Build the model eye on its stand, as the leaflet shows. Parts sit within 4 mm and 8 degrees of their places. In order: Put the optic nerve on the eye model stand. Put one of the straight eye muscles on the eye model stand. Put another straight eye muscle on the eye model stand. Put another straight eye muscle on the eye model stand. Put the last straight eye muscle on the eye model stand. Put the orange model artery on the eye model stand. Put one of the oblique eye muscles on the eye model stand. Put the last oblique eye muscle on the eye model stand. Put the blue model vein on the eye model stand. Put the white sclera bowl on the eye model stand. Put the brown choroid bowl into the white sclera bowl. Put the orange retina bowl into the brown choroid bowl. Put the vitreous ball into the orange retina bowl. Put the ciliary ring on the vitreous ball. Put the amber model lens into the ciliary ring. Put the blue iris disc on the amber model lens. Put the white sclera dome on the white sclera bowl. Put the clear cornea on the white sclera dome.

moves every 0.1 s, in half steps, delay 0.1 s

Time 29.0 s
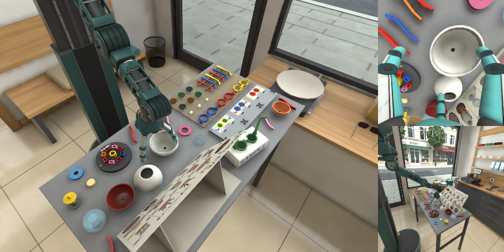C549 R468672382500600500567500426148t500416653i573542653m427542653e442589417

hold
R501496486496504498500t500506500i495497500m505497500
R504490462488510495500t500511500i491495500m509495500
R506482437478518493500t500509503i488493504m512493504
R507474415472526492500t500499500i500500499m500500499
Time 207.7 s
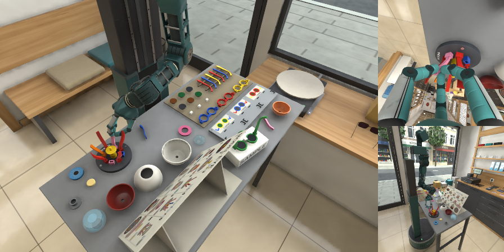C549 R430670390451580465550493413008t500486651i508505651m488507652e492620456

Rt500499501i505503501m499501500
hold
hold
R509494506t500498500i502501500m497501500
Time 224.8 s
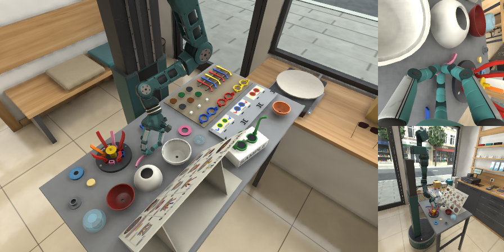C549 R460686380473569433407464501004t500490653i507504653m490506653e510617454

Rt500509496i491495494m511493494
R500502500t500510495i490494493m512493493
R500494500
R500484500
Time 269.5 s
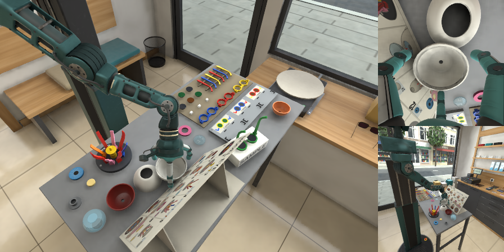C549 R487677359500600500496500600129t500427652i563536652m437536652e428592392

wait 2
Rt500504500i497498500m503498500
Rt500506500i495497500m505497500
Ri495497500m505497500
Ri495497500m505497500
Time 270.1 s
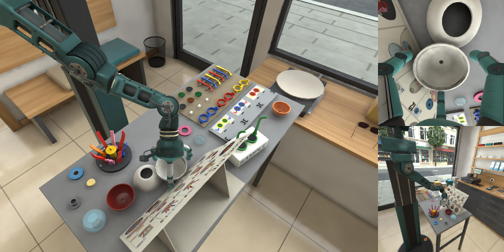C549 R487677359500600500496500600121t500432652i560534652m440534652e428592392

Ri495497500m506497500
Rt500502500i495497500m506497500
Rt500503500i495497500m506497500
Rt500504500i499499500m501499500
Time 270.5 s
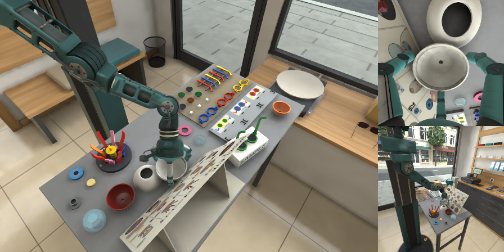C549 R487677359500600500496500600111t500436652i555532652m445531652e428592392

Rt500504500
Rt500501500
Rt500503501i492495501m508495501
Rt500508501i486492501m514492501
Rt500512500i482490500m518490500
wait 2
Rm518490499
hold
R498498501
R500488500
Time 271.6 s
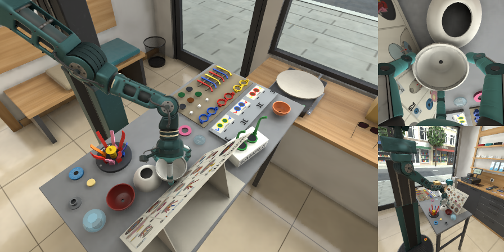C549 R487677359499600500496500600107t500438653i554531652m447531652e428592392

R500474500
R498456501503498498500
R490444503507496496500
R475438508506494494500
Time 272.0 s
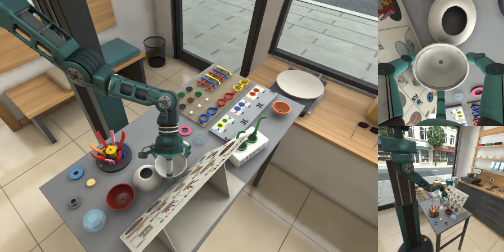C549 R486667359502600503494497600107t500438653i554531652m447531652e422599393

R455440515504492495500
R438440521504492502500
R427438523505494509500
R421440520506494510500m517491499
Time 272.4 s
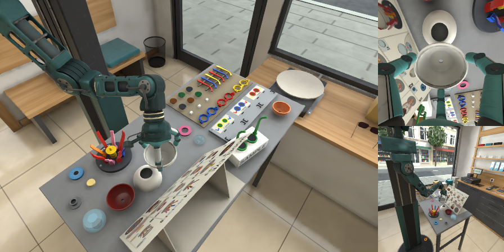C549 R474656363500600505490495599096t500442653i548528652m453527652e409609395

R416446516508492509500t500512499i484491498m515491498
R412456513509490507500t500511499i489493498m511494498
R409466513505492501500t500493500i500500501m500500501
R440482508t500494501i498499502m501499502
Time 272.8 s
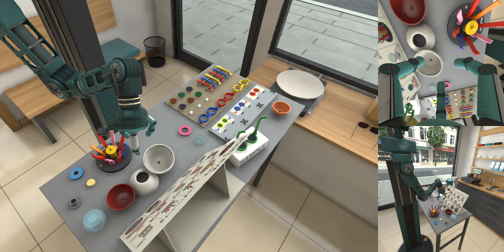C549 R455646367497599510484490598065t500453652i533519651m468518651e398616397

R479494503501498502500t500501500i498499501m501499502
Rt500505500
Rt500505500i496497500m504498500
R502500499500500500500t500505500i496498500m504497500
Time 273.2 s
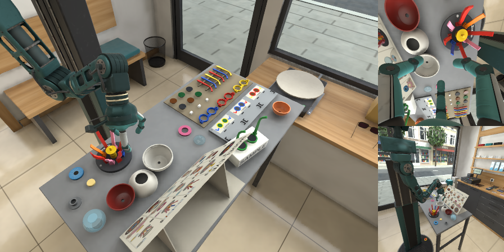C549 R453645367496599510483489598061t500453652i530517652m470517652e396616397

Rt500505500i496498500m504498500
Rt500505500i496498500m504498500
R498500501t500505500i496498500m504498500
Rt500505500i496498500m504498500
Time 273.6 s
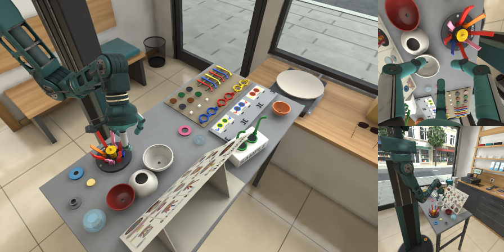C549 R452645367496599510483489598050t500459653i526515652m475515652e396616397

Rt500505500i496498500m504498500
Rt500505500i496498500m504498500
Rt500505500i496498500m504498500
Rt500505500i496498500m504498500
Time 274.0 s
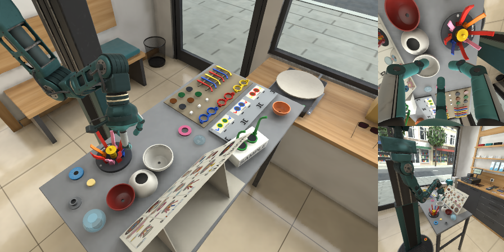C549 R452645367496599510483489598039t500466653i521512652m479512652e396616397

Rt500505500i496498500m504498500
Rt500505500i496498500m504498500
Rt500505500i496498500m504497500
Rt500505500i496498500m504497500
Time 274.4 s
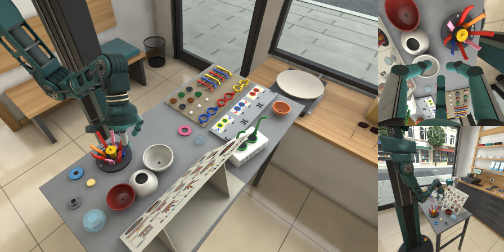C549 R452645367496599510483489598029t500471653i517510652m483510653e396616397

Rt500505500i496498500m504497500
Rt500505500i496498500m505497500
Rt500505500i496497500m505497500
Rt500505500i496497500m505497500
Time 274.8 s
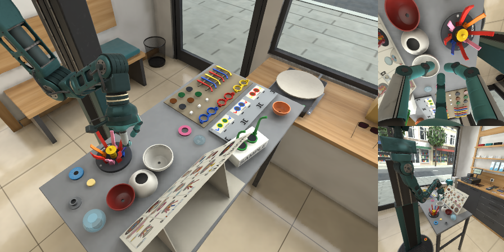C549 R452645367496599510483489598017t500478653i513507653m488507653e396616397

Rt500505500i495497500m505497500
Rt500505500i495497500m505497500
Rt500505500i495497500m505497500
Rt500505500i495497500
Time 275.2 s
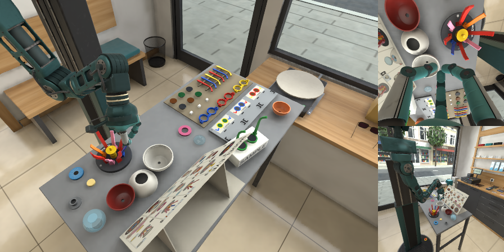C549 R452645367496599510483489598005t500485653i508504654m494504654e396616397

Rt500504500i498499499m501500499
R512510500500490500500t500497500i507504499m491505499
R532528499499474498500t500490500i513507499m487508499
R557546501499456498500t500485500i516509500m483510500
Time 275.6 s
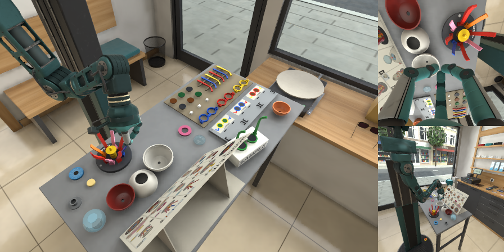C549 R457649367495599509470490595020t500480653i515509653m485509653e396616397

R574562502498442497500t500483500i517510500m483510500
R576570503494438494500t500483500i517510500m483510500
R567570506491440489500t500483500i517510500m484509500
R547564509491454489500t500483500i516509500m484509500
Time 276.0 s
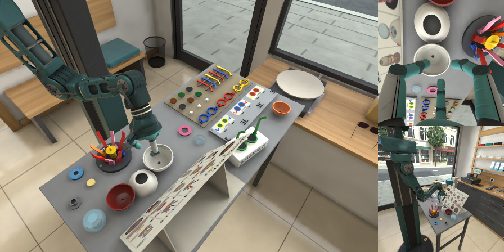C549 R472664368496600503433495574066t500458653i535520653m465520653e399615398

R524558509492472491500t500483500i516509500m484509500
R509540507496488493500t500483500i516509500m484509500
Rt500483499i516509499m484509499
Rt500483499i516509499m484509499
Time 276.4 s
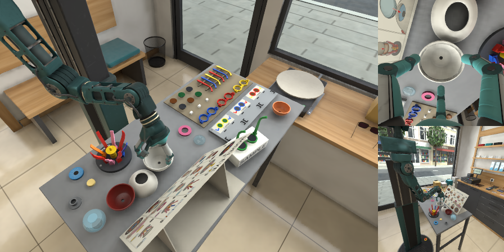C549 R474670369499600500426499568105t500439653i552530653m448530653e398616399

R499500498499500498500
hold
Rt500498500
hold
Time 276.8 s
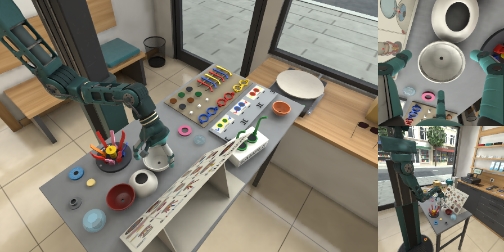C549 R474670369500600500426500568129t500427652i563536652m437536652e398616399

hold
R500508500
R500520500
R500524500
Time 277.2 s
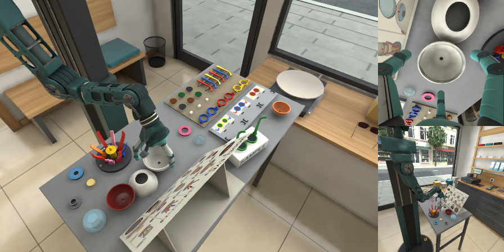C549 R474672369500600500426500568129t500427652i563536652m437536652e398616399

R500520500
R500516500
R500514500
R500510500
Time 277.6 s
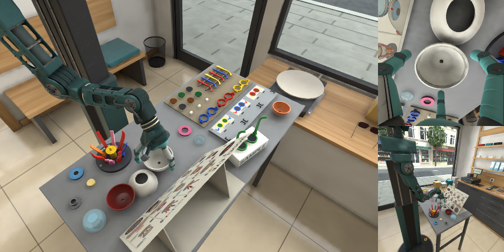C549 R474677369500600500426500568129t500427652i563536652m437536652e398616399

R500506500
R500504500
hold
hold
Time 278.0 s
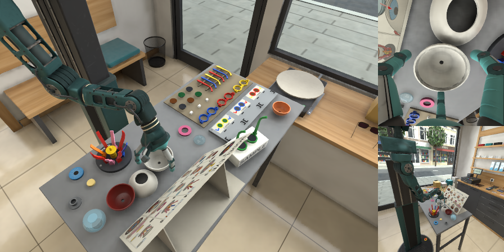C549 R474677369500600500426500568129t500427652i563536652m437536652e398616399

hold
Rt500507500i495497500m505497500
hold
Ri495497500m505497500
Ri495497500m505497500
Ri495497500m505497500
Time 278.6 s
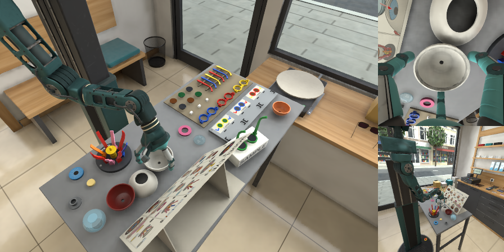C549 R474677369500600500426500568116t500434652i557533652m443533652e398616399

Rt500501500i495497500m505497500
Rt500503500i499500500m501500500
Rt500504500
Rt500500501i498499500m502499500
Rt500505501i489494501m511494501
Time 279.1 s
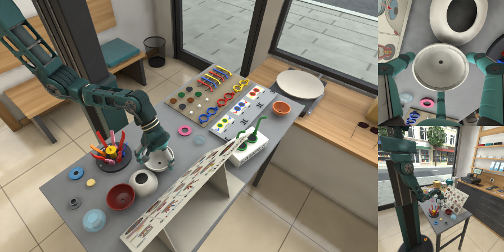C549 R474677369500600500426500568108t500436653i553531652m447531652e398616399

Rt500513501i480489500m520489500
Rt500519500i475486498m525486498
hold
Rt500518499
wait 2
R500494500
R500488500
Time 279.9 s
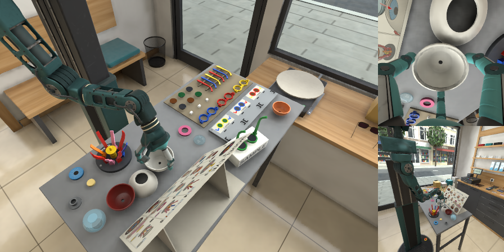C549 R474677369500600500426500568107t500437653i552530653m447531652e398616399

R501480502
R498472501
R498466501
R500464500
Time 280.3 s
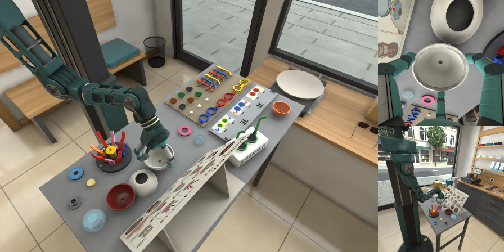C549 R474672369500600500426500568106t500437653i552530653m447531652e397616399

R500462500
R500464500
R500478500
hold
